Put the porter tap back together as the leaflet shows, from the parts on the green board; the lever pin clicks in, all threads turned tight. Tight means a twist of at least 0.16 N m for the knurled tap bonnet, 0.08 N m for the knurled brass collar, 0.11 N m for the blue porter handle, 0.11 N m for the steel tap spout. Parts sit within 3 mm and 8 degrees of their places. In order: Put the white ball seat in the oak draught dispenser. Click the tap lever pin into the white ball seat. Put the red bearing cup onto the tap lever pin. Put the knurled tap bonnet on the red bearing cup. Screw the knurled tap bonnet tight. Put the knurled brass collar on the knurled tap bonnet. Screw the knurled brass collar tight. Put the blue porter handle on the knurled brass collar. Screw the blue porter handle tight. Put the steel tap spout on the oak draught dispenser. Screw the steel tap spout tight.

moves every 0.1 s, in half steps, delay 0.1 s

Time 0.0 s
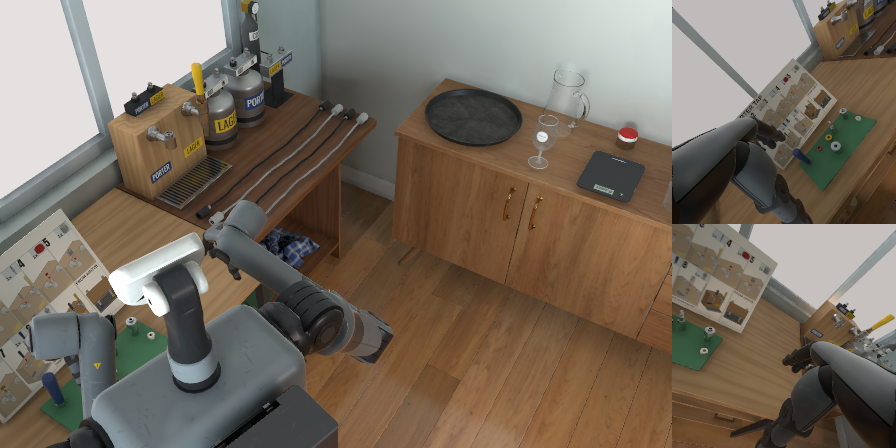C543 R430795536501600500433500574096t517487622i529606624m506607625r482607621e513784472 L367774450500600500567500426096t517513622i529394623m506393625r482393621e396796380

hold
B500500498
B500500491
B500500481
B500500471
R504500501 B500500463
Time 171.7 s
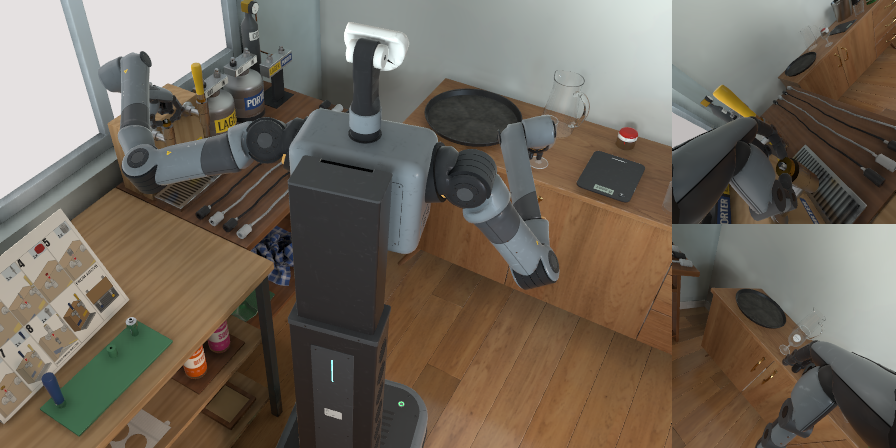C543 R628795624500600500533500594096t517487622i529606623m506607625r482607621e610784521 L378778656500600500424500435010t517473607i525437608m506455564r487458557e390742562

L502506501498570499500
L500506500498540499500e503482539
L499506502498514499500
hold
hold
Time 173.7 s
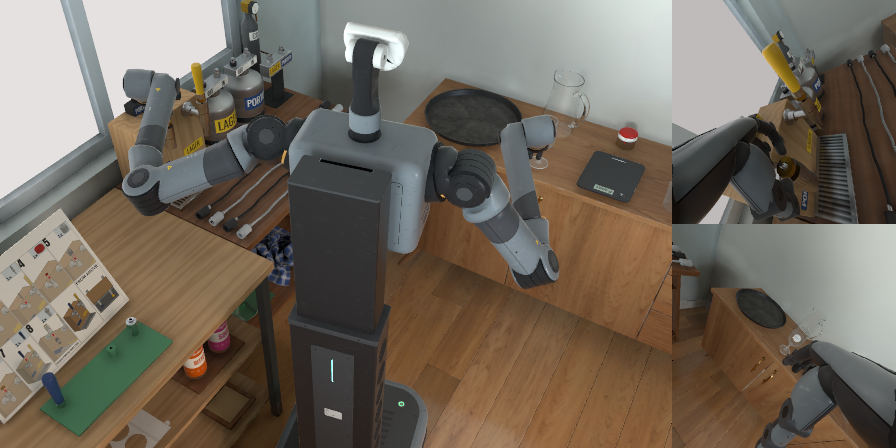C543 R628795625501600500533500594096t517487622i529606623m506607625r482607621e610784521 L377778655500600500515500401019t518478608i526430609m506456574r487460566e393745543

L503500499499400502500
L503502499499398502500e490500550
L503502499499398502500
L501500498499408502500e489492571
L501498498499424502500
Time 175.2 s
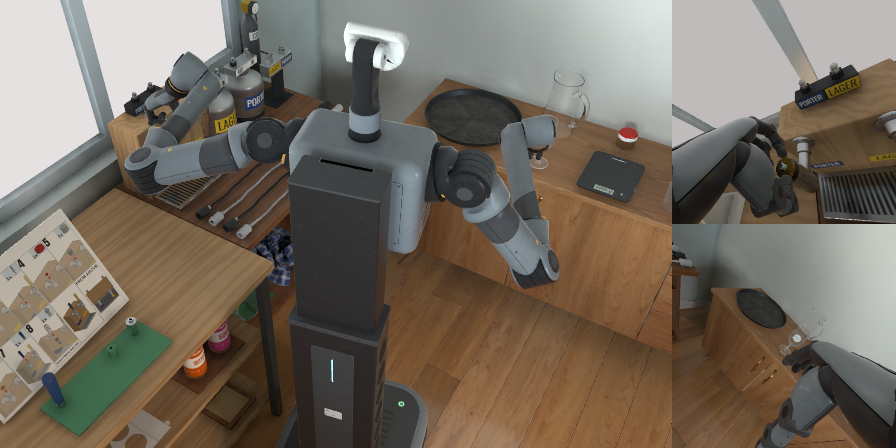C543 R628795625500600500533500594096t517487622i529606623m506607625r482607621e610784521 L377778654500600500599500488013t517475608i526434609m506457575r487460567e391745561

Li500505500
Lt500498499i500501499
Lt500496499i500501499m500500498r500500498
L502500501500510500500m500500497r500500497
L499502502500536500500t500497500i500503499m500500497r500500497
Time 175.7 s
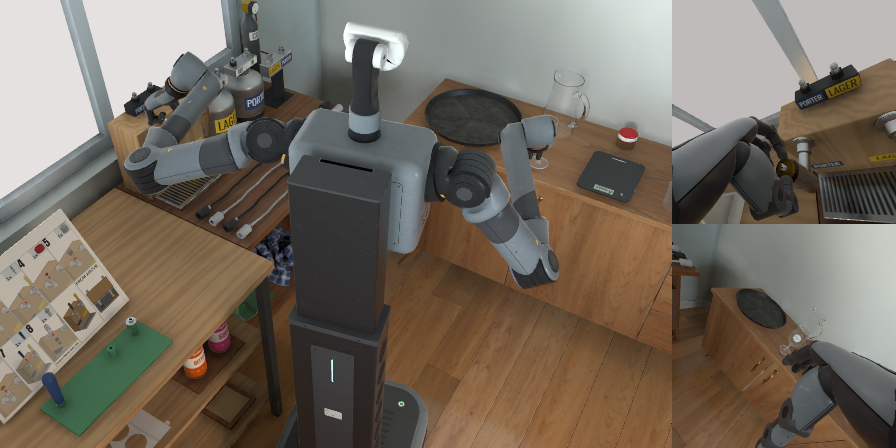C543 R628795625500600500533500594096t517487622i529606623m506607625r482607621e610784521 L377778654500600500599500487012t517475607i525437608m506456573r487460565e391745561

L497504501500562500500m500500497r500500497e504500444
L497506501500584500500i500504499m500500497r500500497
L497508501501598498500t500498499i499505498m500500497r500500497e516518433
L497508503501602498500t500497499m500500497r500500497e519528447
L497508503500602500500t500496499i499506498m500500497
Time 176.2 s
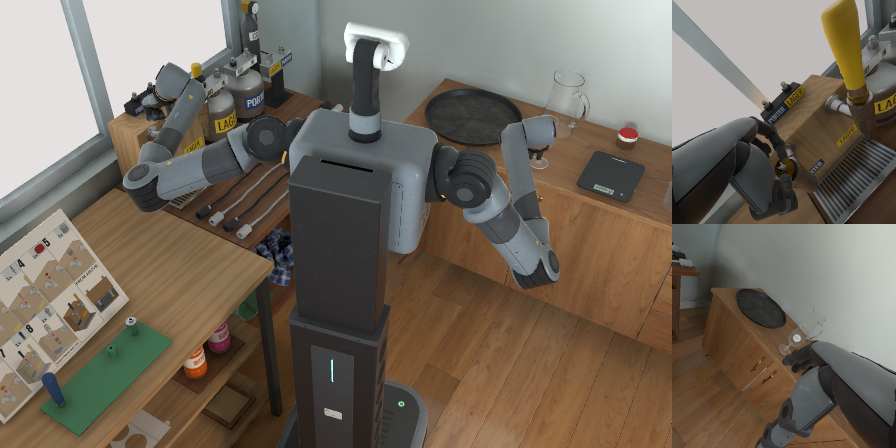C543 R628795624500600500533500594096t517487622i529606623m506607625r482607621e610784521 L377778654500600499567499426010t517473608i525437609m506456568r487460561e393746548

L499508504500602500500t500496498i499507497m500500497r500499498
L499508504501602498500t500495498m500500497r500499498
L499508504501604498500t501495498m500499498
L500508504499604497500r500499499
L500508504499602497500m500499499r500499499
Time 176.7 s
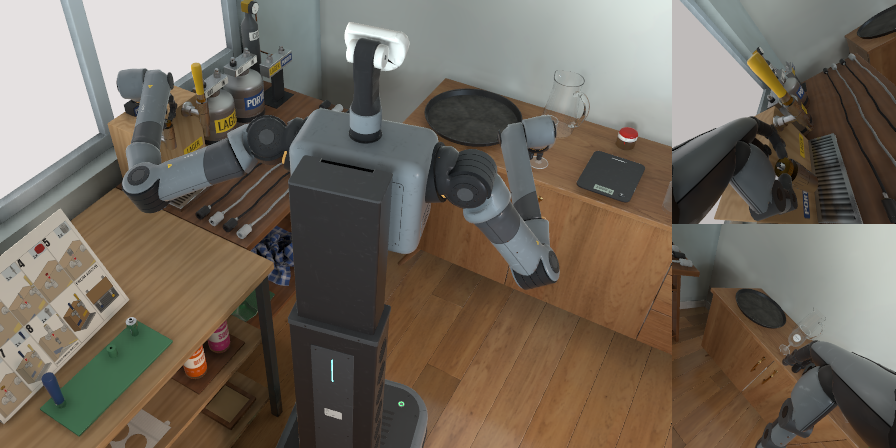C543 R628795624500600500533500594096t517487622i529606623m506607625r482607621e610784521 L377779655499600500476500403010t518473607i525437608m506456564r487459557e393746546

L502508505499604497500
L502508505498604499500
L503506503498598499500e494464592
L503506503498584499500
L501504503498562499500
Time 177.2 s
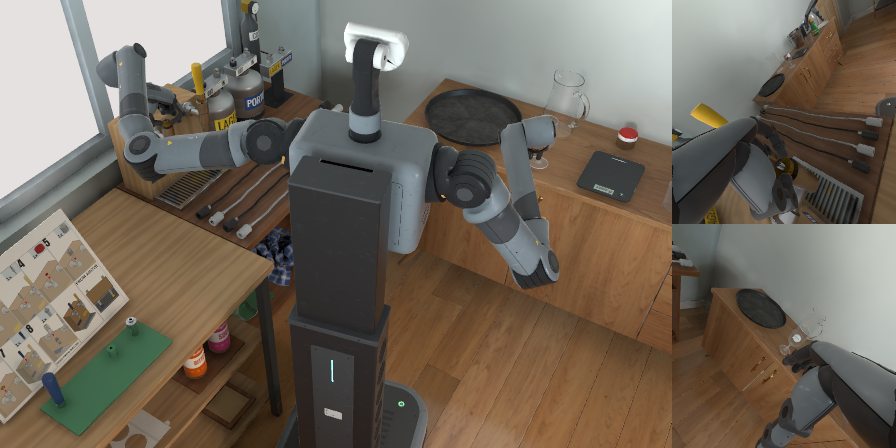C543 R628795624500600500533500594096t517487622i529606623m506607625r482607621e610784521 L378779656500600500408500462011t518473607i525437608m506455563r486458557e390741568

L499504502498532499500
hold
hold
L499502502t499496499i499506498
L499500502t500498499i500503499
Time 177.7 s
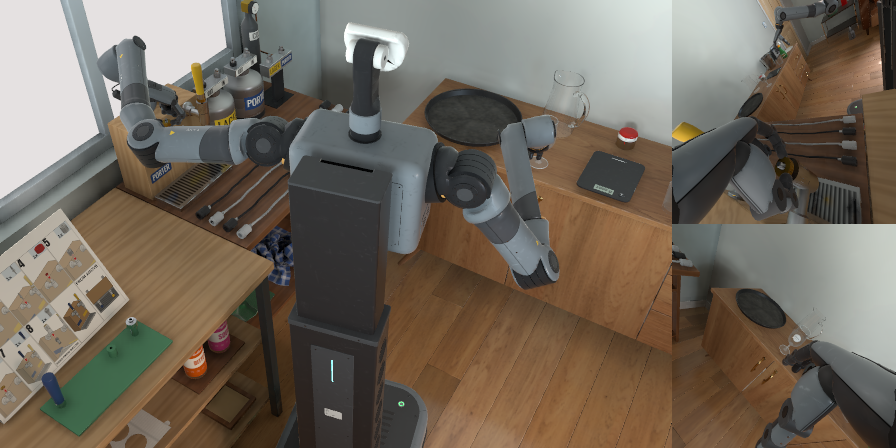C543 R628795624500600500533500594096t517487622i529606623m506607625r482607621e610784521 L378779656500600500402500482011t518473607i525437608m506455563r486458557e391738576

Lt500501500i500500499
L499500502500494500500i500499500
L499500502500472500500t500502500i500498500
L500502500500444500500t500503500i500498500e494514447
L499500497500420500500t500505500i501495500m500500501
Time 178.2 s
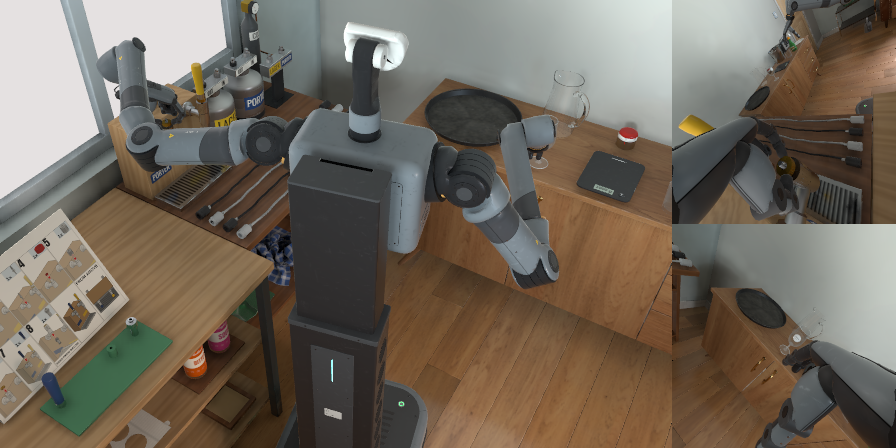C543 R628795625500600500533500594096t517487622i529606623m506607625r482607621e610784521 L378779657500600500406500467014t518475608i526435609m506455563r486458557e390739574

L497498497500406500500t499505500m500501505r500501505
L497498497500398500500t499503500m500502507r500502506e505512406
L497498497500398500500t499499500m500501507r500502507e509506412
L497498497502400501500i500499500m500500506r500501505e517526430
L499498497501400503500
